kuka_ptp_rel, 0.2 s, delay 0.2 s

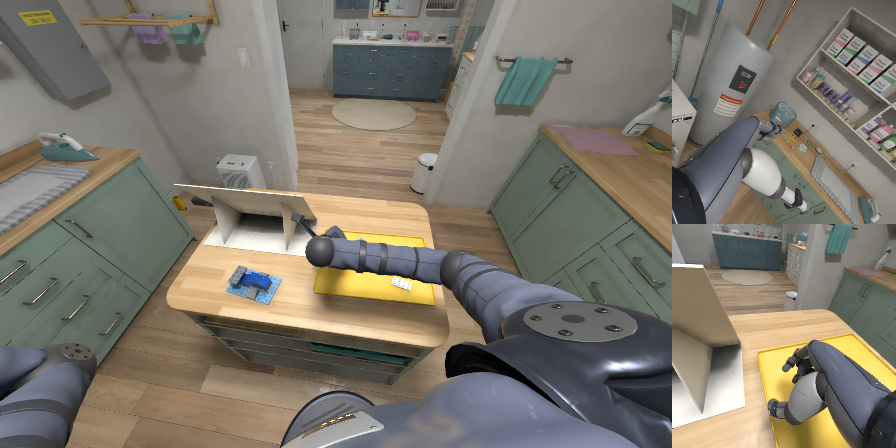R joints 38 31 -64 105 2 -97 133, 558 -167 119, 44 20 -88, 41 -91 0, 29, tips 15 16 124, 15 78 125, 6 43 74, -10 40 66, -22 39 59. L joints 53 16 32 133 -31 -102 64, 414 560 570, 89 35 -29, 38 -93 4, 96, tips 15 12 123, 21 -106 124, 4 -106 125, -13 -107 122, -28 -104 102. Torso joints 864. Base. Head -23 47. Camera 123 -31 705, 63 -26 -74, -38 -92 0

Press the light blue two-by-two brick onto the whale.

R: PTP_REL {A1 -1.13, A2 2.88, A3 1.84, A4 -2.16, A5 0.58, A6 1.86, A7 2.02}
R: GRIP(29.6)
L: PTP_REL {A1 0.17, A2 0.08, A3 -0.10, A4 -0.11, A5 -0.05, A6 -0.08, A7 -0.02}
SET_torso({t1 -1.0})
